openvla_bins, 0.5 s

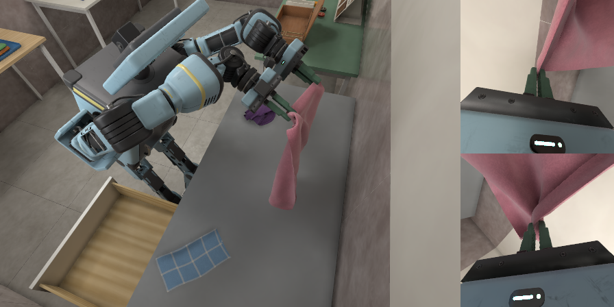R 156 -103 651, 77 64 -2, 64 -77 -6, 9. L 249 -212 725, 77 64 -1, -28 35 89, 5. Base. Camera 1792, -4 -57 -82

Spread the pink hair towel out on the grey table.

72 135 174 151 97 143 16 70 134 175 152 97 144 11 128 128 128
